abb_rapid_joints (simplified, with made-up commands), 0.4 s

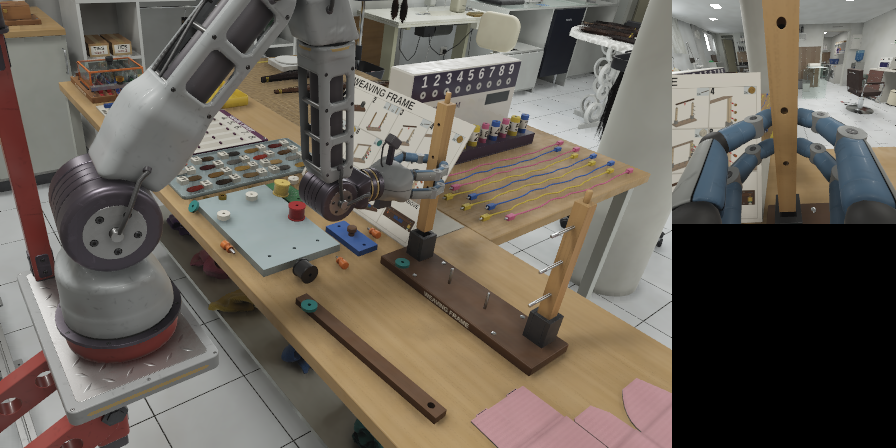R joints 5 34 140 -5 -82 91, 866 -33 216, 100 0 -4, 0 -100 0, 17, tips 19 -15 145, 18 17 146, -18 18 146, -18 -15 145. Torso joints 440. Base. Camera 120 -678 648, 54 67 -51, 81 -59 8
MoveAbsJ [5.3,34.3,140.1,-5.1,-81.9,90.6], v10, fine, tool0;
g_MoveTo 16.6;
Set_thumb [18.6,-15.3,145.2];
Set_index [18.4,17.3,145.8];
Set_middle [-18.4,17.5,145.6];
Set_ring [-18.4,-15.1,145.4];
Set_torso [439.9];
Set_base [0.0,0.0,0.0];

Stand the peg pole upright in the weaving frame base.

MoveAbsJ [5.3,36.7,139.7,-5.1,-83.8,90.5], v40, fine, tool0;
g_MoveTo 1.9;
Set_thumb [18.6,18.7,122.2];
Set_index [18.4,-34.6,106.8];
Set_middle [-18.4,-32.5,105.7];
Set_ring [-18.4,32.9,110.4];
Set_base [0.0,0.2,0.0];
